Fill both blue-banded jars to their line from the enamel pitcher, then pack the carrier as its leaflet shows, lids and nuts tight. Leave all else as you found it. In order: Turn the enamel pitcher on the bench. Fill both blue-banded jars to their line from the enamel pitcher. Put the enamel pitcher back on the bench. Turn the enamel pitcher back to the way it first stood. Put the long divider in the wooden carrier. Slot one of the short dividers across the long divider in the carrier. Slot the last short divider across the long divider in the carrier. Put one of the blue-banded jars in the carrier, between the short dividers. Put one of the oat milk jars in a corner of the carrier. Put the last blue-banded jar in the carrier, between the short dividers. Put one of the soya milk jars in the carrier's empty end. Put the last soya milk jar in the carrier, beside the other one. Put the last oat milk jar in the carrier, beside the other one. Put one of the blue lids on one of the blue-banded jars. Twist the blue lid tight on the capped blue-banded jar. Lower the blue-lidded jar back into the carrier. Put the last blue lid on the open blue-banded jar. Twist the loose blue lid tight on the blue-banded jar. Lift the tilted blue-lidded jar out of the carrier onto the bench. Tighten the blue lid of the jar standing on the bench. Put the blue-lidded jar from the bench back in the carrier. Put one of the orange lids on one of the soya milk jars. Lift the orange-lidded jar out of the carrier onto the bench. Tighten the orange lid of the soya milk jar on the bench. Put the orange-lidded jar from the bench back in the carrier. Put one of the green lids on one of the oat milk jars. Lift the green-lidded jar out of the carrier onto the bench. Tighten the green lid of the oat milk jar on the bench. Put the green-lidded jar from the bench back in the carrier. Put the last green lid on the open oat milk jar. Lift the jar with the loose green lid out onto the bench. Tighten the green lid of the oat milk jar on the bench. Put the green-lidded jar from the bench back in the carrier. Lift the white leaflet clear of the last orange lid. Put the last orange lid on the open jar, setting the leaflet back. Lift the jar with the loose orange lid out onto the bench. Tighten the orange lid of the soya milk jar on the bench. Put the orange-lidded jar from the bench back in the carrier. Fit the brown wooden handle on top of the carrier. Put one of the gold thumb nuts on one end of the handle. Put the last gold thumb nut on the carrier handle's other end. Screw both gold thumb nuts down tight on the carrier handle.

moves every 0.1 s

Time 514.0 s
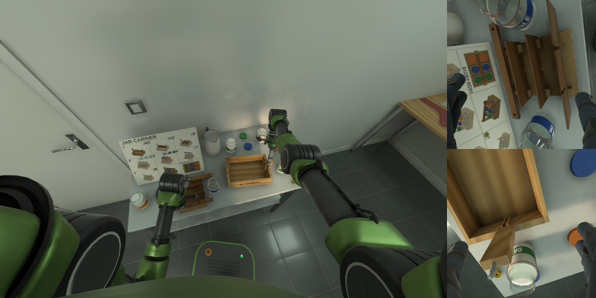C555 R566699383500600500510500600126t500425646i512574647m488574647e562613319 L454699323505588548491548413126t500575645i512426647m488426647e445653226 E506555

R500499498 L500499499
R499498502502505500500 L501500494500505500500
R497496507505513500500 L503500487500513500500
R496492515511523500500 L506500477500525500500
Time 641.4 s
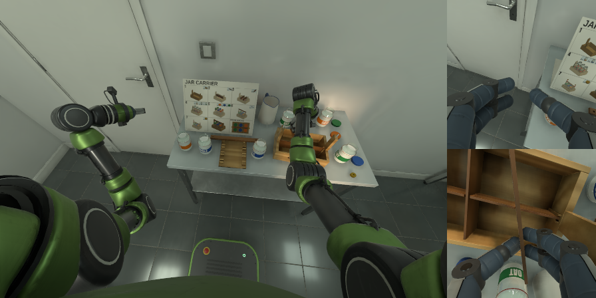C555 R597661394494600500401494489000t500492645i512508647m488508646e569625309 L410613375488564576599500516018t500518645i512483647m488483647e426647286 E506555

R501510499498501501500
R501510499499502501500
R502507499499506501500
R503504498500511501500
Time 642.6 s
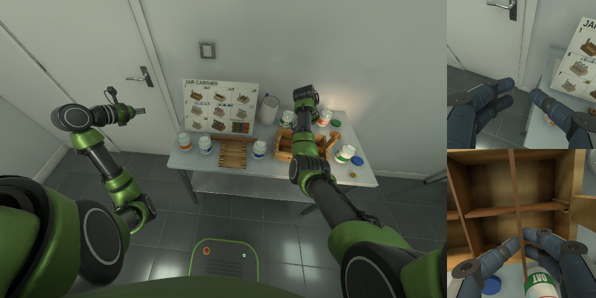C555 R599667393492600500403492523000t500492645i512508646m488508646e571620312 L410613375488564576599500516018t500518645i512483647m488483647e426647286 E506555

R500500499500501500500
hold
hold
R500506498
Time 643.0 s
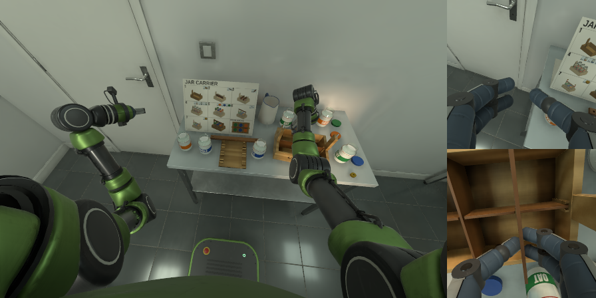C555 R599667394492600500403493524000t500492645i512508646m488508646e571620313 L410613375488564576599500516018t500518645i512483647m488483647e426647286 E506555

R500513498
R500517498
R500516499
R500513499
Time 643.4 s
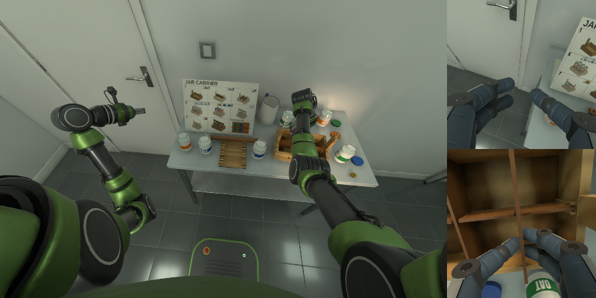C555 R599672393492600500403493524000t500492645i512508646m488508646e571621312 L410613375488564576599500516018t500518645i512483647m488483647e426647286 E506555

R500511498
R500506498
hold
hold
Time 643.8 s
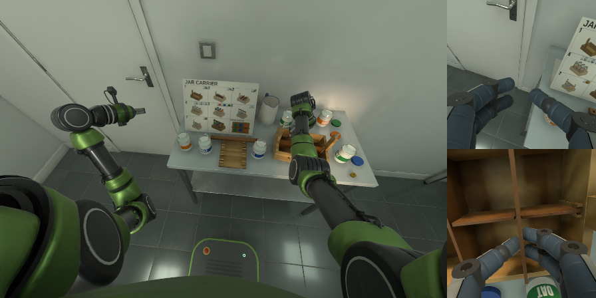C555 R599675394492600500403493524000t500492645i512508646m488508646e571621312 L410613375488564576599500516018t500518645i512483647m488483647e426647286 E506555

hold
R500506499
R500513499
R500517498
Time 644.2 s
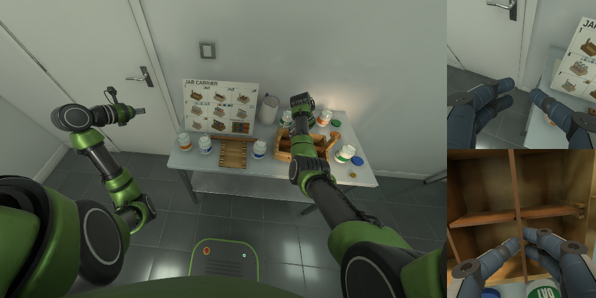C555 R599677394492600500403493524000t500492645i512508646m488508646e571621312 L410613375488564576599500516018t500518645i512483647m488483647e426647286 E506555

R500515498t500507498i500493497m500494498
R501509498t500502499i500497499m500498499
Rt500499500i500501500m500501500
R500501498t500498500i500502500m500502500
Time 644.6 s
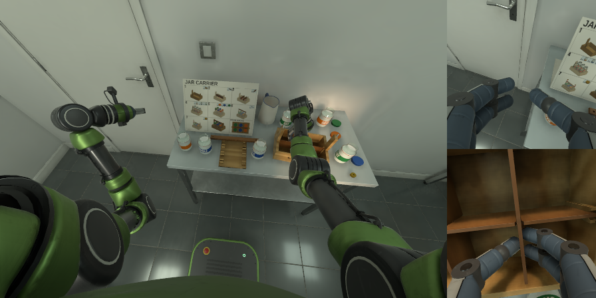C555 R600681394492600500403493524001t500491645i512508647m488509646e571621312 L410613375488564576599500516018t500518645i512483647m488483647e426647286 E506555

Rt500497500i500504500m500503500
R500500499t500496500i500504500m500504500
Rt500493500i500507500m500506500
hold
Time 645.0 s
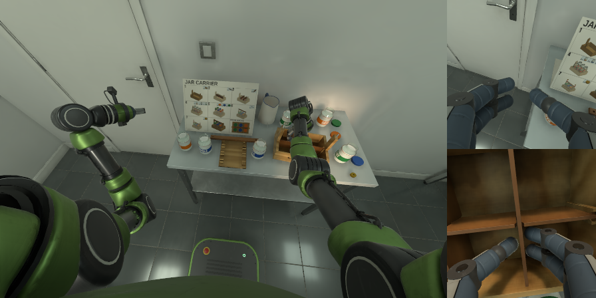C555 R599681393492600500403493524010t500486645i512513647m488513646e571621312 L410613375488564576599500516018t500518645i512483647m488483647e426647286 E506555

Rm500504500
hold
R500498499
R500491499
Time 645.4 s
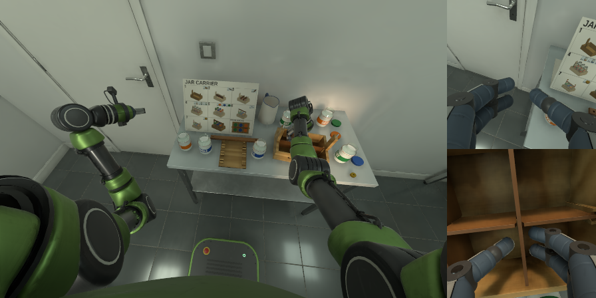C555 R599681393492600500403493524017t500482645i512517647m488517646e571621312 L410613375488564576599500516018t500518645i512483647m488483647e426647286 E506555

R500482499
R500477499
R500477498
R500484498
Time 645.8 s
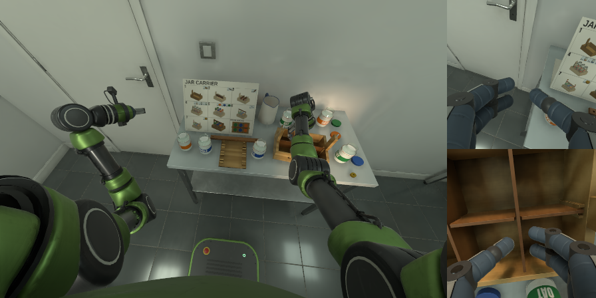C555 R599675394492600501403493524018t500482645i512517647m488517646e571621312 L410613375488564576599500516018t500518645i512483647m488483647e426647286 E506555

R501491499
hold
hold
hold
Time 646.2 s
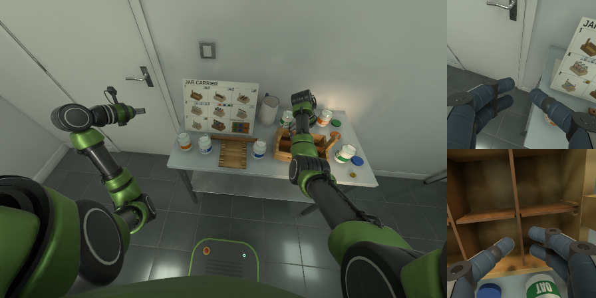C555 R599673394492600500403493524018t500482645i512517647m488517646e571621312 L410613375488564576599500516018t500518645i512483647m488483647e426647286 E506555

R501494508506500499500t500495500i500504500m500504500
R499487519512500497500t500487500i500513500m500513500
R488477531520497497500t500480500i500520500m500520500
R472470535524491497500t500480500i500521500m500521500
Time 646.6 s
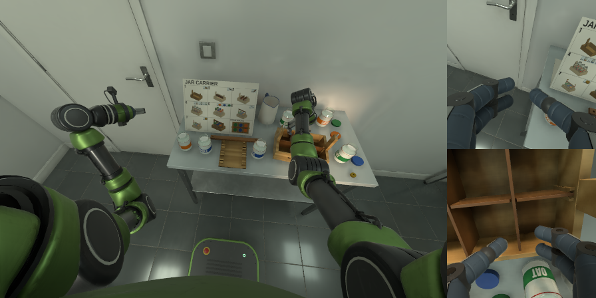C555 R599669399495599512403492522040t500471646i512528647m488528647e570621312 L410613375488564576599500516018t500518645i512483647m488483647e426647286 E506555

R452469526520480498500t500486500
R437472511512470497500
R431479494503462495500
R431485482497459493500
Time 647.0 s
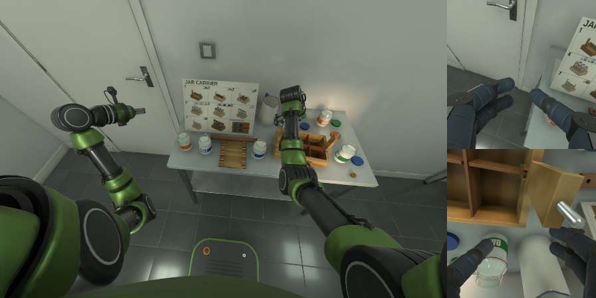C555 R580660406492596527401494491067t500457646i512541647m488541647e562629306 L410613375488564576599500516018t500518645i512483647m488483647e426647286 E506555

R434490469493459491500
R438493458491462490500
R447497447488469491500
R457499442487478491500
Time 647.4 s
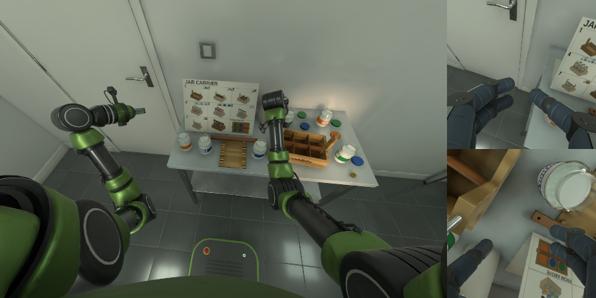C555 R558657393494599514415502448068t500457646i512542647m488542646e553637297 L410613376488564576599500516018t500518645i512483647m488483647e426647286 E506555

R470502447488486493500
R480503459490492495500
R490502476493496497500
R496501489
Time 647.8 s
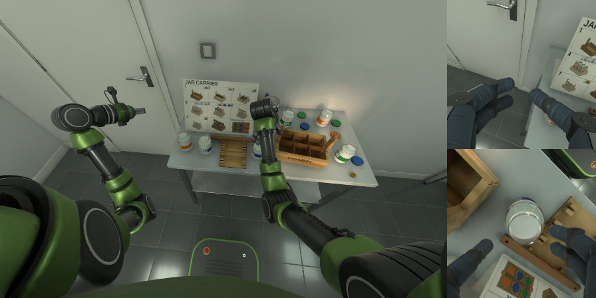C555 R550658378500600501422501437068t500457646i512542647m488542646e549641290 L410613376488564576599500516018t500518645i512483647m488483647e426647286 E506555

hold
hold
hold
R502508499500500501500
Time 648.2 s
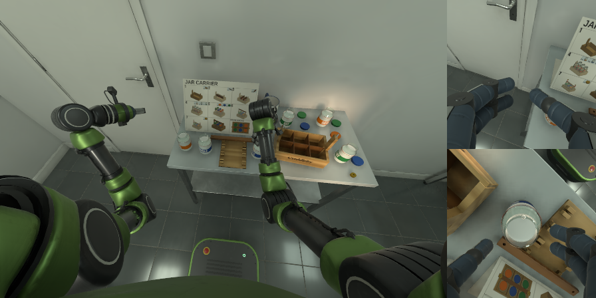C555 R549658377501600500423500437068t500457646i512542647m488542646e549641290 L410613376488564576599500516018t500518645i512483647m488483647e426647286 E506555

R502517499t500505500i500496500m500496500
R502524499t500502500i500498500m500498500
R501523499t500507500i500495500m500495500
R501515499t500499500i500501500m500501500
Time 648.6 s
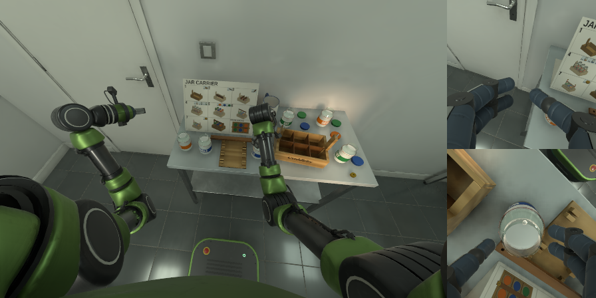C555 R550665378500600500423500437062t500460646i512539647m488539647e549643288 L410613376488564576599500516018t500518645i512483647m488483647e426647286 E506555

Ri500501500m500501500
hold
Rt500505500i500495500m500495500
Rt500512500i500488500m500488500
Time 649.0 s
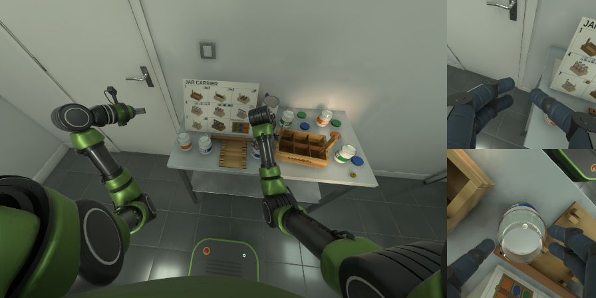C555 R550667377500600500423500437062t500460646i512539647m488539647e550643287 L410613376488564576599500516018t500518645i512483647m488483647e426647286 E506555

Rt500512500i500488500m500488500
Rt500512500i500488500m500488500
Rt500504499i500498499m500498499
Rt500516495i500489497m500489497
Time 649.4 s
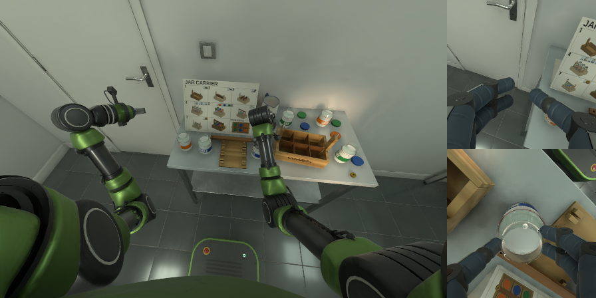C555 R550667377500600500423500437044t500469646i512530647m488530647e549643287 L410613376488564576599500516018t500518645i512483647m488483647e426647286 E506555

Rt500529488i500479493m500479493
Rt500534485i500474491m500474491
Rt500532486
Rt500533485i500471490m500471490
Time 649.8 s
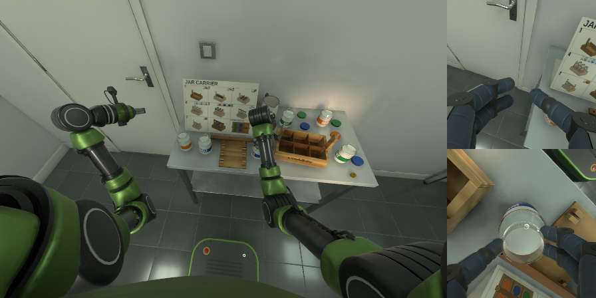C555 R550667377500600500423499437041t500472644i512530647m488530646e549643287 L410613376488564576599500516018t500518645i512483647m488483647e426647286 E506555

Rt500533486
hold
hold
R501489499501500500500
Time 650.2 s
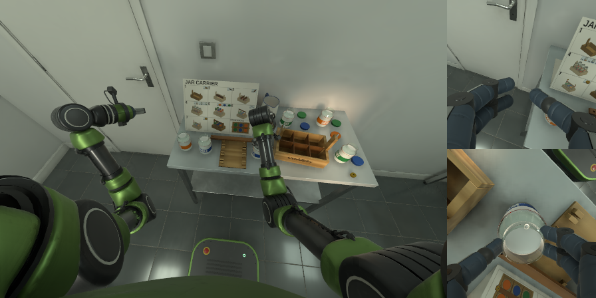C555 R550667377500600500423499437041t500472644i512530647m488530646e549643287 L410613376488564576599500516018t500518645i512483647m488483647e426647286 E506555

R503477498
R512461498503500502500
R522449497503500504500
R537444494503501504500
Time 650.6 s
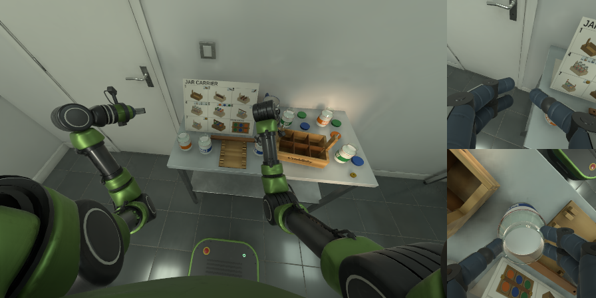C555 R553657377498600502423500437041t500472644i512530647m488530646e551642289 L410613376488564576599500516018t500518645i512483647m488483647e426647286 E506555

R549447490501502503500
R562461487497504501500
R570476487495507499500
R576489490494510498500
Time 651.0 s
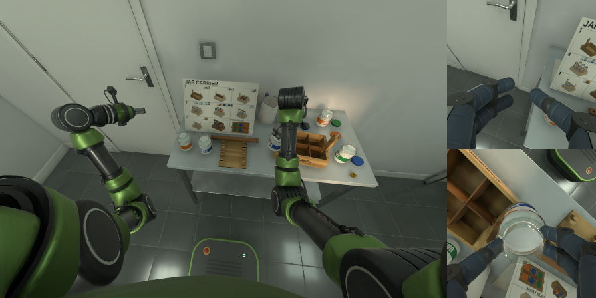C555 R571642374495600501420497440041t500472644i512530647m488530646e558639294 L410613376488564576599500516018t500518645i512483647m488483647e426647286 E506555

R577497495496513497500
R577500499499515497500
R571502501501515497500
R553506502502511498500
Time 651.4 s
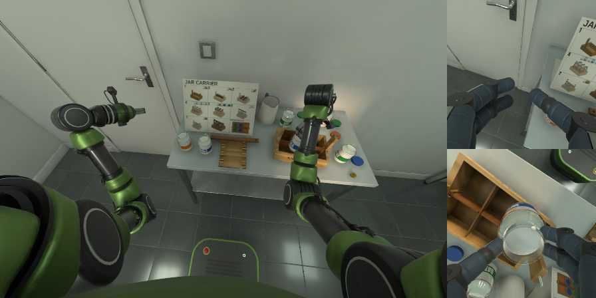C555 R597643373498600498411498454041t500472644i512530647m488530646e569636297 L410613376488564576599500516018t500518645i512483647m488483647e426647286 E506555

R531512501502506499500
R512511500
R503505499501501499500
hold
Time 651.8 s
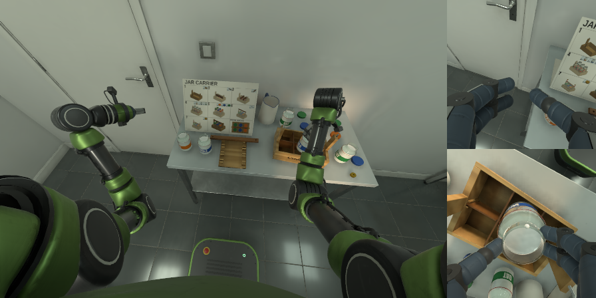C555 R605646374499600500409499459041t500472644i512530647m488530646e572636296 L410613375488564576599500516018t500518645i512483647m488483647e426647286 E506555

hold
hold
R500504500
R500510500
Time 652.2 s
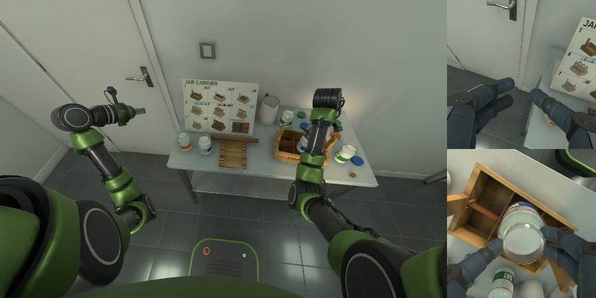C555 R605647374499600500409499459041t500472644i512530647m488530646e571636295 L410613375488564576599500516018t500518645i512483647m488483647e426647286 E506555

R500515500
R500514500
R500509499500500500500
hold
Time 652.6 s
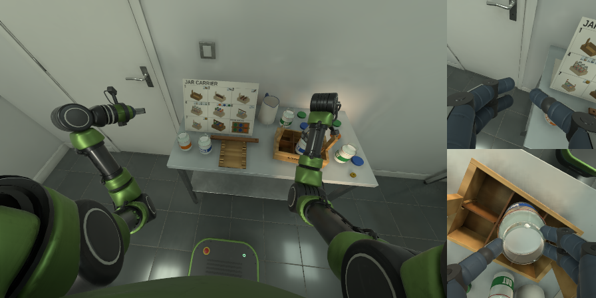C555 R605652374499600500409499459041t500472644i512530647m488530646e571638294 L410613375488564576599500516018t500518645i512483647m488483647e426647286 E506555

hold
hold
R500508499
R500518499
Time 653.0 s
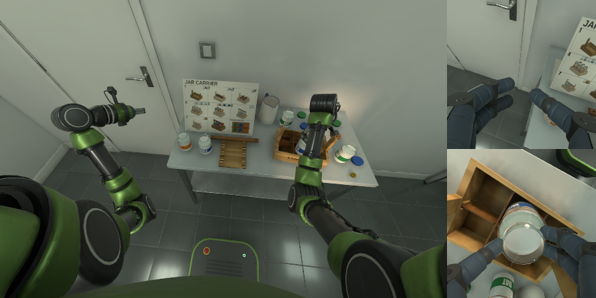C555 R605653374499600500409499459041t500472644i512530647m488530646e571638293 L410613375488564576599500516018t500518645i512483647m488483647e426647286 E506555

R499527499
R500528499
R500523498
R500518498t500525491i500477493m500477493
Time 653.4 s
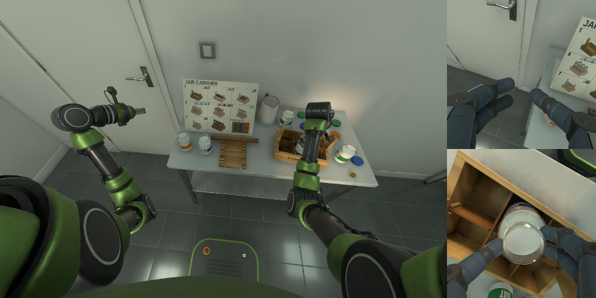C555 R605663374499600499409499459041t500472644i512530647m488530646e570641290 L410613375488564576599500516018t500518645i512483647m488483647e426647286 E506555

R500509499t500509498i500492499m500492499
Rt500499500i500501500m500501500
Rt500498500i500502500m500502500
Rt500498500i500504500m500504500
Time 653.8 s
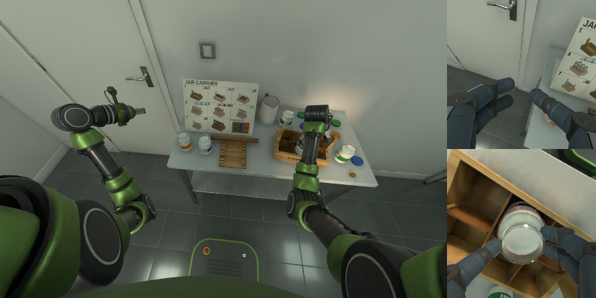C555 R606665375499600500409499459045t500469645i512531647m488531647e570641290 L410613376488564576599500516018t500518645i512483647m488483647e426647286 E506555

Rt500498500i500504500m500504500
Rt500491500i500508500m500508500
Rt500489500
Rt500492500
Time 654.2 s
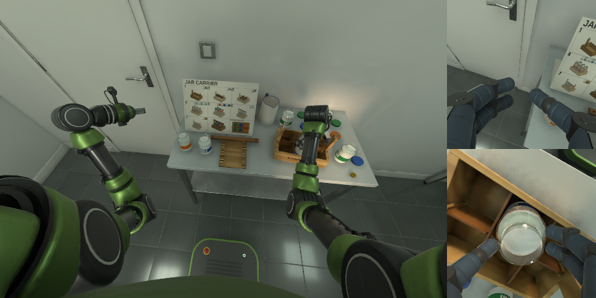C555 R605665375499600500409499459060t500461645i512538647m488538647e570641289 L410613376488564576599500516018t500518645i512483647m488483647e426647286 E506555

Rt500498501
R500498499
R500492499t500501500
R500484499
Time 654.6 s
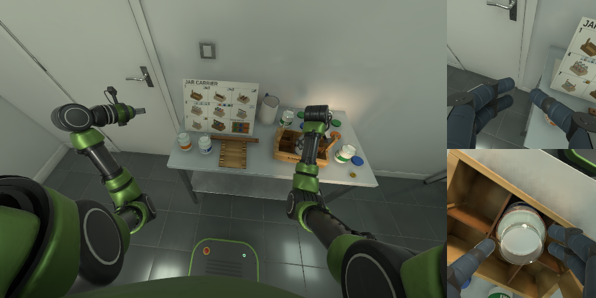C555 R605665375499600500409499459064t500459646i512539647m488540647e570641289 L410613376488564576599500516018t500518645i512483647m488483647e426647286 E506555

R500479499
R501479499
R501485499
hold
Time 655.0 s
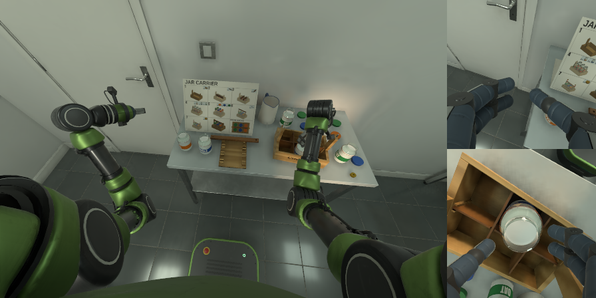C555 R605658375499600500409499459063t500459645i512539647m488540646e570640292 L410613376488564576599500516018t500518645i512483647m488483647e426647286 E506555

R500497499
hold
hold
R508494504503504501500t500498500i500503500m500502500
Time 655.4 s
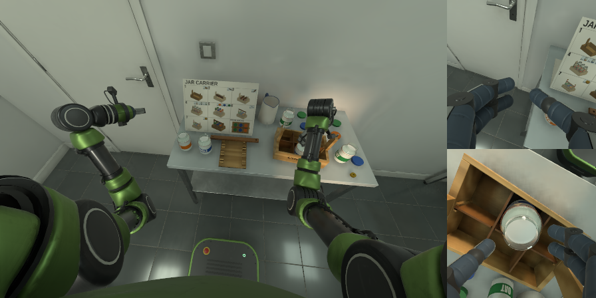C555 R605658375499600500409499459063t500459645i512539647m488540646e570639292 L410613376488564576599500516018t500518645i512483647m488483647e426647286 E506555

R518489511507508501500
R535482520513514501500i500502500
R548479525516516500500
R561478517512511498500
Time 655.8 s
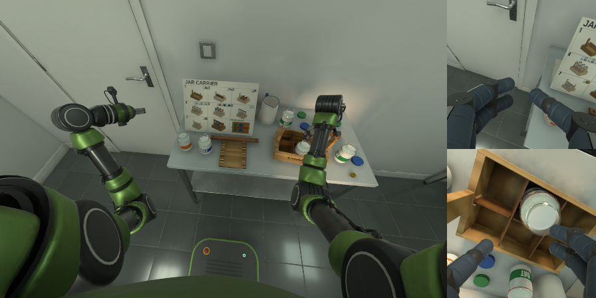C555 R615653381499599511404502471067t500457645i512542647m488541646e575636295 L410613376488564576599500516018t500518645i512483647m488483647e426647286 E506555

R565481502503504495500
R560492477494498495500
R551505457488497496500
R549516449487500498500
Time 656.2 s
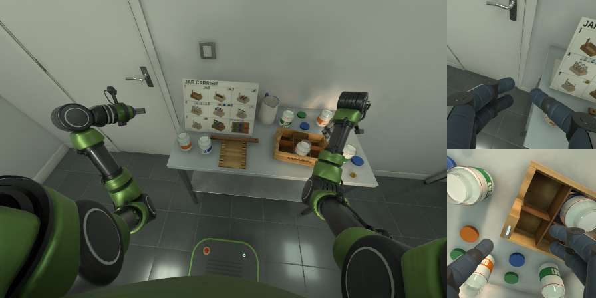C555 R635650377504599510404506473067t500457645i512542647m488541646e583633296 L410613376488564576599500516018t500518645i512483647m488483647e426647286 E506555

R552521455489504500500
R558519477493507502500
R560515499497508503500
R551509514499507503500
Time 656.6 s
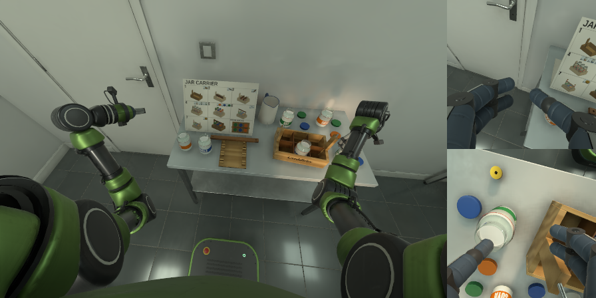C555 R654656367502600499402502479067t500457645i512542647m488541646e592630295 L410613376488564576599500516018t500518645i512483647m488483647e426647287 E506555

R537506517501506502500
R520502512
hold
R501498501501500500500
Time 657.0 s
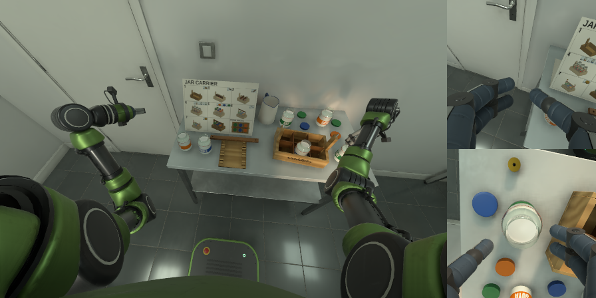C555 R664658371500600499401500484067t500457645i512542647m488541646e598622299 L410613375488564576599500516018t500518645i512483647m488483647e426647286 E506555

hold
hold
R499508499t500501500i500499500m500499500
R499517499501500499500t500505500i500496500m500496500
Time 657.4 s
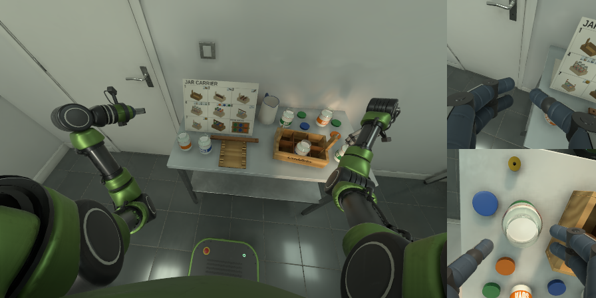C555 R664658371500600500401500484067t500457645i512542647m488541646e599622299 L410613376488564576599500516018t500518645i512483647m488483647e426647286 E506555

R499524498t500501500i500499500m500499500
R499522499i500499500
R499515499t500499500
hold
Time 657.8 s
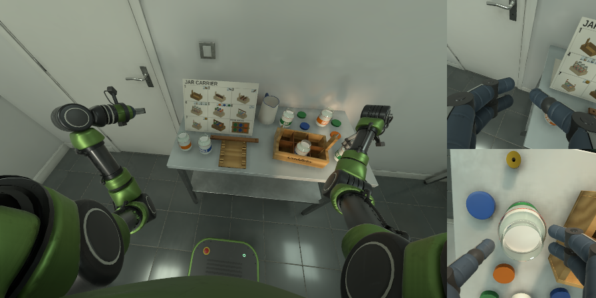C555 R664666371500600500401500484064t500459645i512540647m488540646e598624298 L410613376488564576599500516018t500518645i512483647m488483647e426647286 E506555

hold
Rt500504500i500496500m500496500
Rt500512500i500488500m500488500
Rt500512500i500488500m500488500
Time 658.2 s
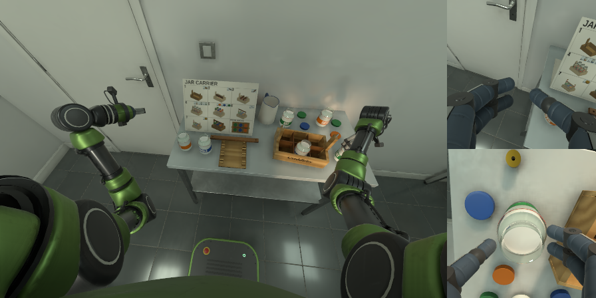C555 R664667371500600500401500484056t500463645i512536647m488536647e597624298 L410613376488564576599500516018t500518645i512483647m488483647e426647286 E506555

Rt500512500i500488500m500488500
Rt500503499i500498499m500498499
Rt500515495i500488496m500490497
Rt500528489i500478493m500480494
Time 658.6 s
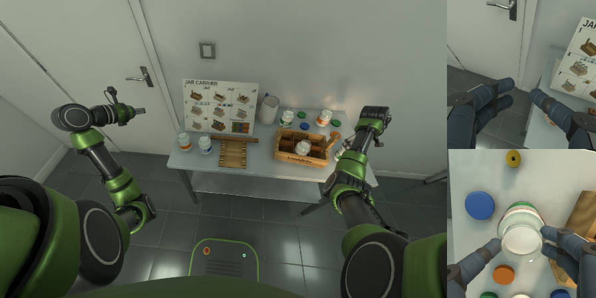C555 R664667371500600500401500484043t500469645i512530647m488530646e597624298 L410613376488564576599500516018t500518645i512483647m488483647e426647286 E506555

Rt500533486i500474491m500475492
hold
Rt500533486i500471490m500473491
Rt500532487
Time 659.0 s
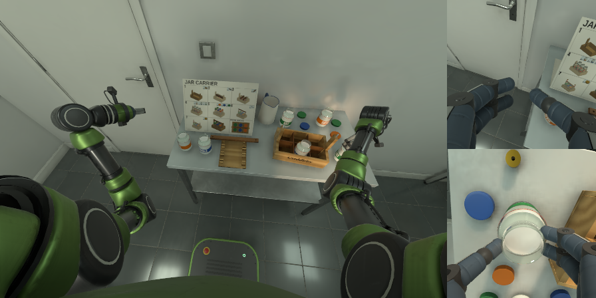C555 R664667371500600500401500484041t500471644i512530646m488529646e597624298 L410613376488564576599500516018t500518645i512483647m488483647e426647286 E506555

hold
hold
hold
hold
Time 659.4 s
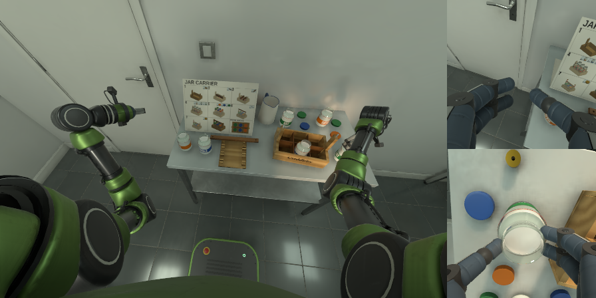C555 R664667371500600500401500484041t500471644i512530646m488529646e597624298 L410613376488564576599500516018t500518645i512483647m488483647e426647286 E506555

R499498499
hold
R498498499
hold
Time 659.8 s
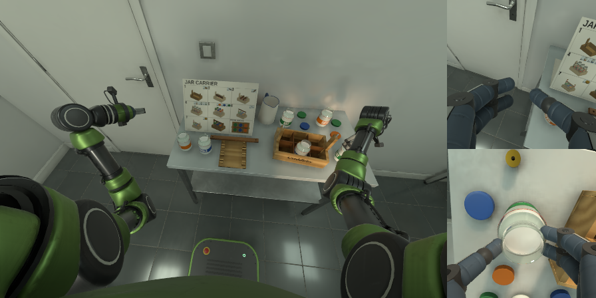C555 R664667371500600500401500484041t500471644i512530646m488529646e597624298 L410613376488564576599500516018t500518645i512483647m488483647e426647286 E506555

hold
hold
R499488498
R498477498
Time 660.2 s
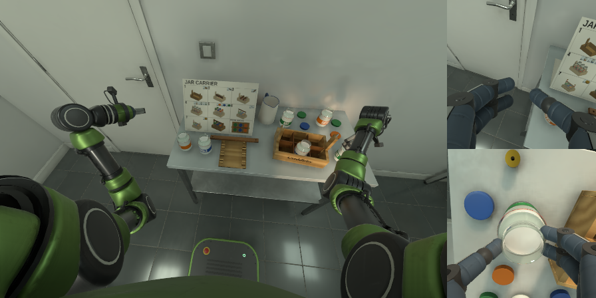C555 R663667371500600500401500484041t500471644i512530646m488529646e597624298 L410613376488564576599500516018t500518645i512483647m488483647e426647286 E506555

R493462496498500500500
R487450494497500500500
R481440492496499500500
R477433491496499500500
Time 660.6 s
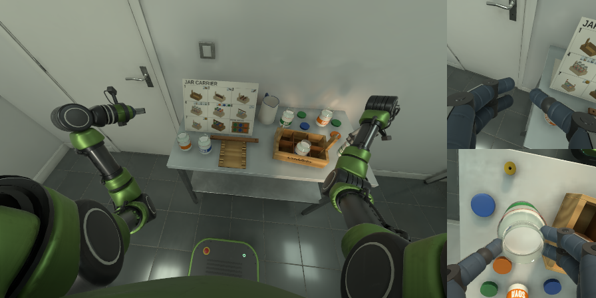C555 R660652370500600498401500483041t500471644i512530646m488529646e596623299 L410613375488564576599500516018t500518645i512483647m488483647e425647286 E506555

R476429493496498499500
R474428495497497498500
R470430498497495497500
R464434502498493497500
